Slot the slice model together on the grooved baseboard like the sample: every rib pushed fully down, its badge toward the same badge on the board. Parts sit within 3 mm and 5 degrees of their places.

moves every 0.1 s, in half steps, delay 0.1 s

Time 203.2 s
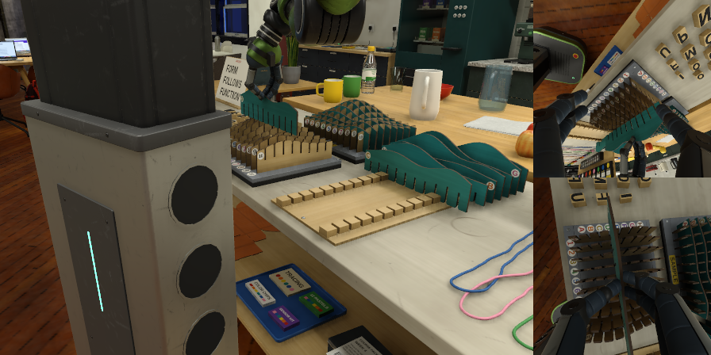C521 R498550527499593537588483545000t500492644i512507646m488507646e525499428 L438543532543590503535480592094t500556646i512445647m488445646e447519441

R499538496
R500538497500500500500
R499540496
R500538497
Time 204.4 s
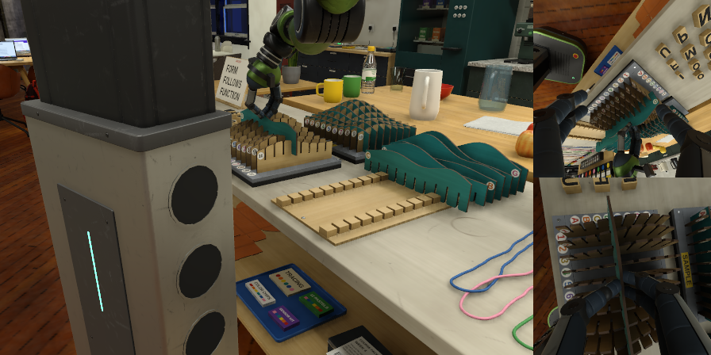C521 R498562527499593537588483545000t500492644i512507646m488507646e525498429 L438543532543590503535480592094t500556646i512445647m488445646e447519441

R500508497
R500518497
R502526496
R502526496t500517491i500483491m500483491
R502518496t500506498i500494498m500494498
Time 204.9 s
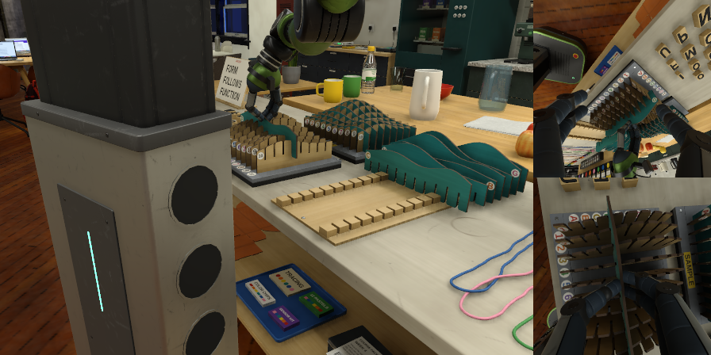C521 R498564527499593537588483545000t500492644i512507646m488507646e525498429 L438543532543590503535480592094t500556646i512445647m488445646e447519441

Rt500499500i500501500m500501500
Rt500498500i500502500m500502500
Rt500497500i500503500m500503500
Rt500497500i500503500m500503500
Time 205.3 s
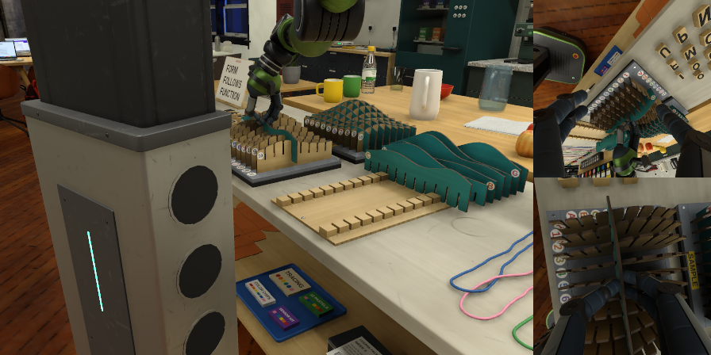C521 R498566527499593537588483545002t500490645i512509646m488509646e525498429 L438543532543590503535480592094t500556646i512445647m488445646e447519441

hold
Rt500498500
Rt500498500
hold
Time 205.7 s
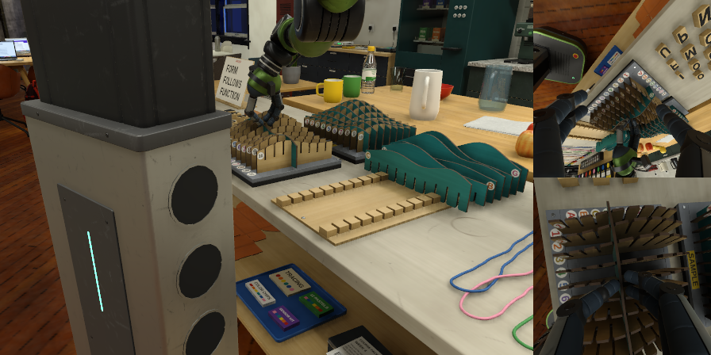C521 R498567527499593537588483545008t500487644i512512646m488512647e525498429 L438543532543590503535480592094t500556646i512445647m488445646e447519441

hold
R492496494t500499500
R485494489
R481496487i500501499m500501499
R484498487t500500501i500502500m500502500
R490502490t500499501
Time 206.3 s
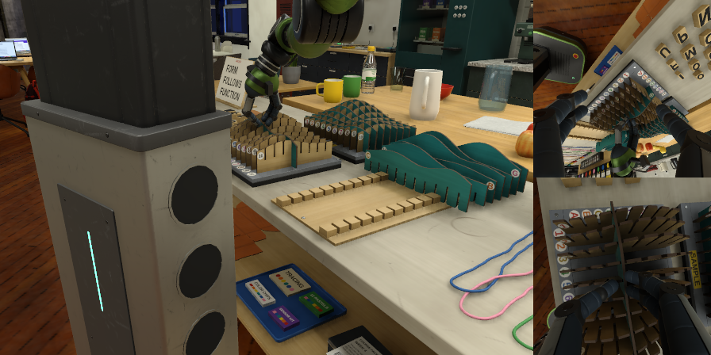C521 R496566526499593537588483545009t500486644i512512646m488512646e524499428 L438543532543590503535480592094t500556646i512445647m488445646e447519441

R495506494
hold
R499502496
R499494496
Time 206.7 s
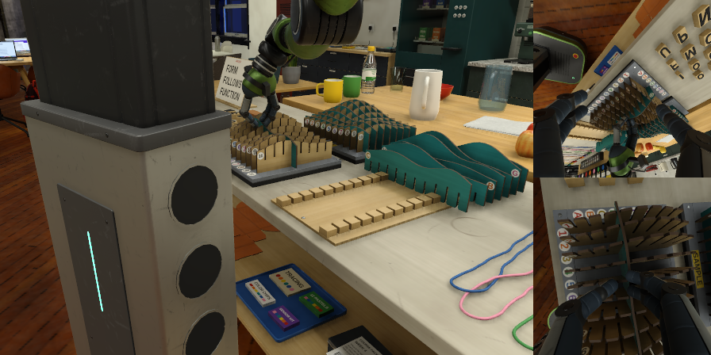C521 R495567525499593537588483545011t500485645i512513646m488513646e524499428 L438543532543590503535480592094t500556646i512445647m488445646e447519441

R499480496
R502452493500498500500
R510428487497492500500
R531420462495472497500
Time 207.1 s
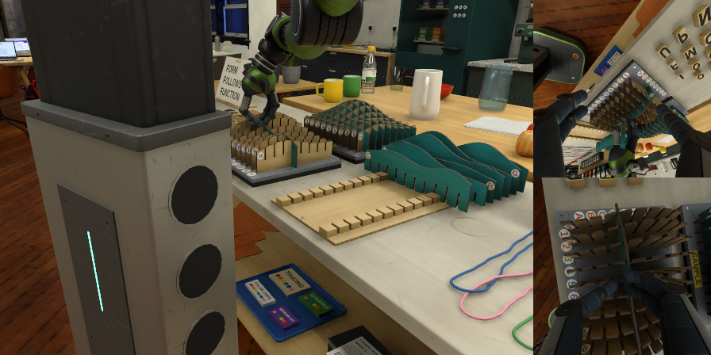C521 R495564525499593537588483545011t500485645i512514646m488514646e524499427 L438543532543590503535480592094t500556646i512445647m488445646e447519441

R558430439492452494500
R591454438497436490500
R617478453504428483500
R635494487518426478500
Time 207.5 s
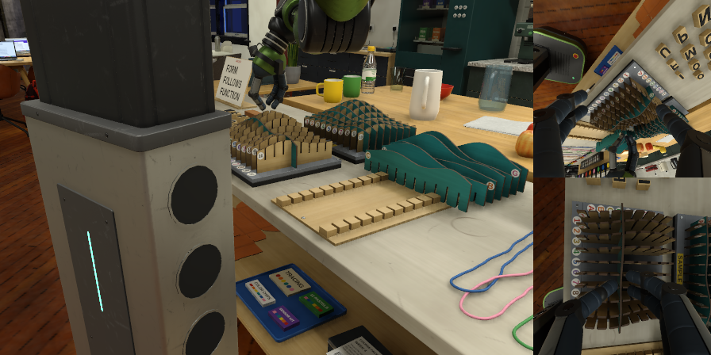C521 R502553518494594534576482563011t500485645i512514646m488514646e527502424 L437543532543590503535480592094t500556646i512445647m488445646e447519441

R645504512525428471500
R648508525526428466500
R648510522522430461500
R645508509512428459500
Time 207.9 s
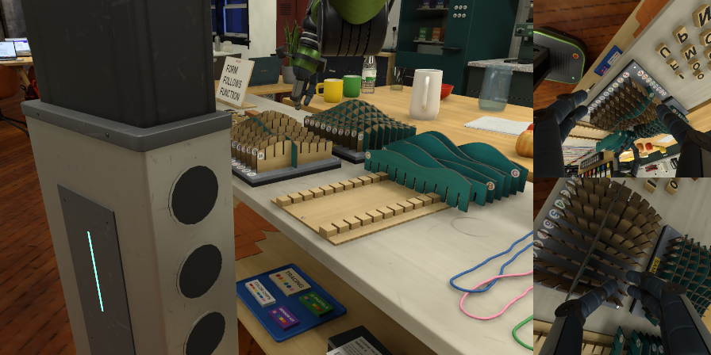C521 R525553518492590542541465584011t500485645i512514646m488514646e534503423 L438543532543590503535480592094t500556646i512445647m488445646e447519441

R644508495504428458500
R641506479494426458500
R641506464485426460500
R640504446478428464500
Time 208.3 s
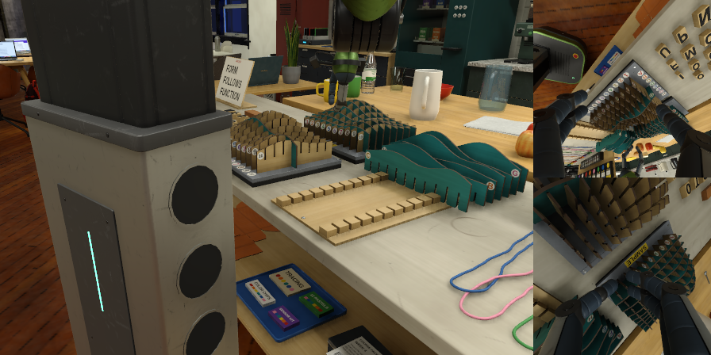C521 R548554519494590544496456590011t500485645i512514646m488514646e540501425 L438543532543590503535480592094t500556646i512445647m488445646e447519441

R640502431470428467500
R638500419468428474500
R636498416471426480500
R629498433483422483500
